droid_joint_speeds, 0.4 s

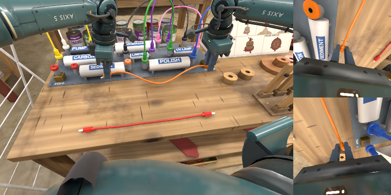R joints 118 68 -116 101 -87 92 -47, 439 -406 71, 0 -13 -99, 97 -22 3, 16. L joints 105 -4 -106 58 -74 89 -44, 528 -31 70, 5 13 -99, -97 23 -2, 16. Torso joints 214. Base. Head -20 48. Camera 103 -27 381, 63 -23 -74, -34 -94 0

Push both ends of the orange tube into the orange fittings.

[0.07, 0.07, 0.17, 0.38, 0.19, -0.62, 1.04, 1.00, -0.01, 0.50, 0.25, 0.37, 0.09, -0.51, 0.39, 1.00, 0.005, 0.000, 0.000, 0.000, 0.00, 0.00]
